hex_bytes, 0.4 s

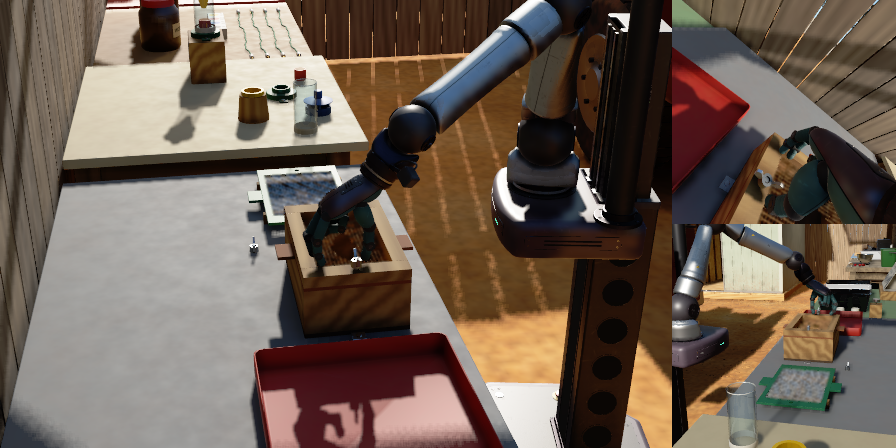R 9 734 1399, 0 100 0, -99 0 -16, 59, tips 15 10 125, 24 84 125, 6 84 125, -10 41 66, -21 39 59. Base. Camera 870, 0 44 90, 100 0 0

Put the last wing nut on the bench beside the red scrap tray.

88676A80E7977FA8027CC8058408018017BF8008057C07FF800800800800800800800800800
